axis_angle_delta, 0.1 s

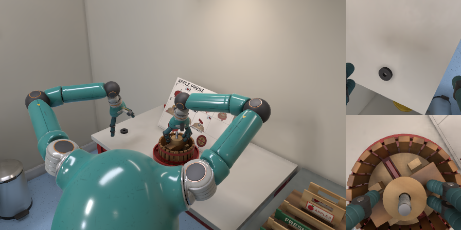R 483 -84 130, 25 13 -96, 48 -88 1, 59, tips 0 -39 145, 12 37 146, -12 38 146. L 541 201 129, 35 -2 -94, -87 36 -33, 126, tips 0 73 147, 12 -71 148, -12 -72 147. Base. Camera -626 -280 882, 86 17 -49, 21 -98 4

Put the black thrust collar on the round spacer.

right position: 0.0 0.0 0.0; gripper: 6.0; thumb: 0.0 0.0 0.0; index: 0.0 0.0 0.0; middle: 0.0 0.1 0.0
left position: 0.0 0.0 0.0; thumb: 0.0 0.3 -0.1; index: 0.0 -0.3 -0.1; middle: 0.0 -0.2 -0.1
base: 0.0 0.0 0.0
